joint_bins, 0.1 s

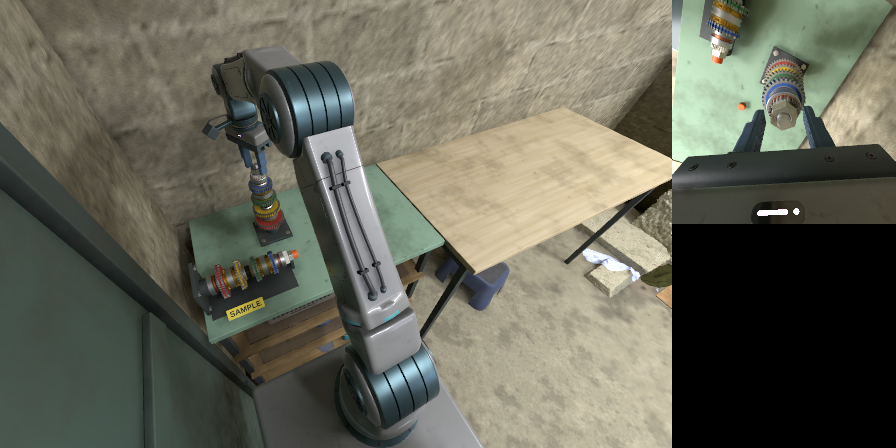R joints -2 35 6 75 -3 70 67, 648 56 273, 0 0 -100, 86 51 0, 45. Torso joints 518. Camera -6 117 746, 60 -28 -75, -42 -91 0

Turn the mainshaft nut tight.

134 129 138 128 122 128 93 105 128
